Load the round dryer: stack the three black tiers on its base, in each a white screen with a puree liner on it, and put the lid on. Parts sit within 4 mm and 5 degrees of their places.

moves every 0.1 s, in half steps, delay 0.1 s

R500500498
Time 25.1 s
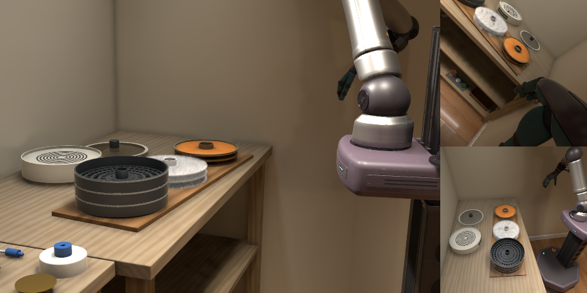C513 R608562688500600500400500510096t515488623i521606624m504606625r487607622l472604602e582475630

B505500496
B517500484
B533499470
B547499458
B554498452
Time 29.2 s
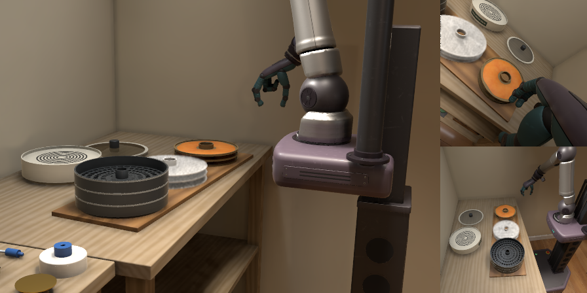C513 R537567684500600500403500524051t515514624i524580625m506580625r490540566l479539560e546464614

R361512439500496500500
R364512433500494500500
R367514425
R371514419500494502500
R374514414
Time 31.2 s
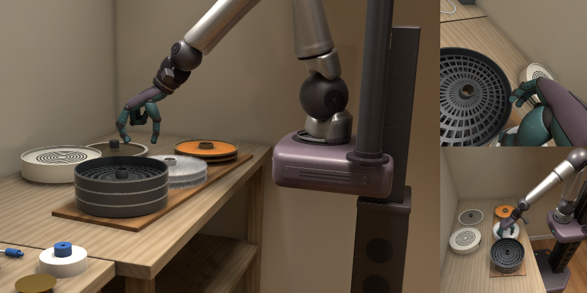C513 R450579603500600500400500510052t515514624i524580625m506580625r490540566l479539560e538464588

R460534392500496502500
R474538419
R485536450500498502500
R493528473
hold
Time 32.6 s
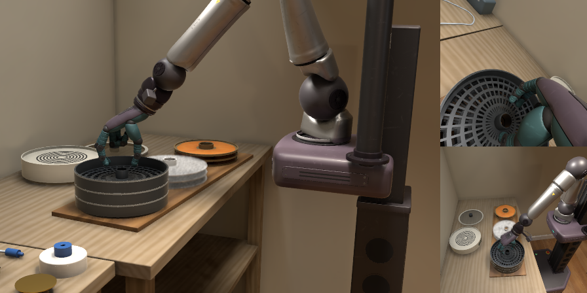C513 R443588584500600501400500507052t515514624i524580625m506580625r490540566l479539560e528470577

R504498502
hold
hold
R502510502t500506500i500495500m500495500
R502522502
R502532504i500495500m500495500
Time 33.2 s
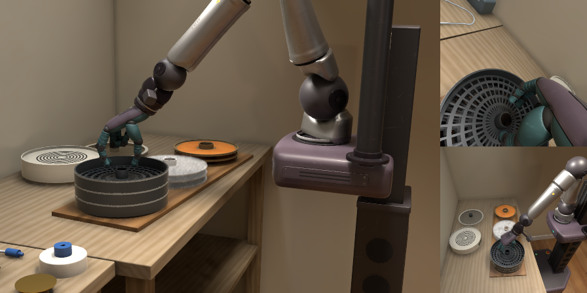C513 R443588584500600500400500507046t515516624i524578625m506578625r490540566l479539560e528469578

R502532504t500504500i500495500m500495500
R502522502t500504500i500495500m500495500
Rt500504500i500495500m500495500
Rt500504500i500495500m500495500
Rt500504500i500495500m500495500
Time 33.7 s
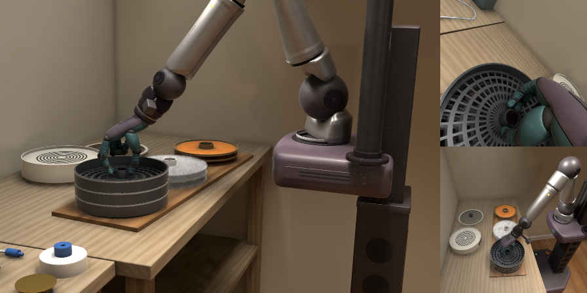C513 R443593585500600501400500507031t515523624i524569625m506569625r490540566l479539560e523471584

Rt500504500i500495500m500495500
Rt499500500i500495500m500495500
Ri500495500m500495500
Rt500505499i500498499m500499499
Rt501515497i499497499m500497498r500501498l500500498
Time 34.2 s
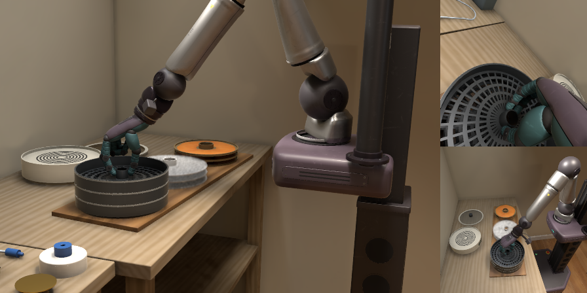C513 R443593585500600501400500507025t515524625i524563625m506564626r490540566l479539560e523471584

Rt502523494i499494498m500493497r500500497
Rt502523493i498490497m500490496l501500497
Ri498488496m500488495r500500497
Rr500500497l501501497
R504494502r500500497
R506490501m499489496r500500497l500500498
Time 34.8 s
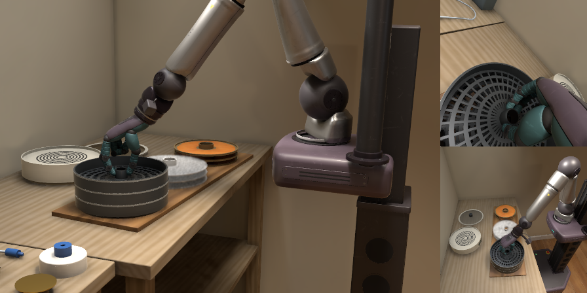C513 R443593585500600501400500507021t516528624i524564625m506564625r491540562l479539556e523471584

R506484501r500500497l500500498
R502480502
R495474510r499501498l500501498
R484470523500502500500
R468472545500506500500
